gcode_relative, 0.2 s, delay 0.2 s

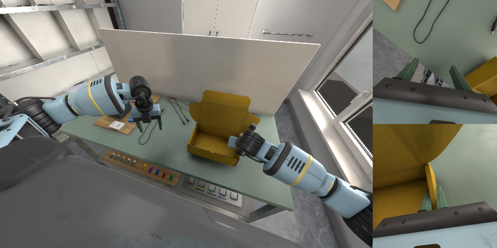R 537 -96 902, 55 0 -84, -1 -100 0, 9. L 437 318 989, -1 1 -100, 50 -87 -2, 78. Base. Camera 115 27 1425, 66 23 -71, 33 -94 0

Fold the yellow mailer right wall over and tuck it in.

T1 G91 G1 X0.0 Y0.0 Z0.0 A0.0 B0.0 C0.0 S8.2
T2 G91 G1 X-0.7 Y0.7 Z-0.4 A-0.2 B0.2 C0.1 S78.4
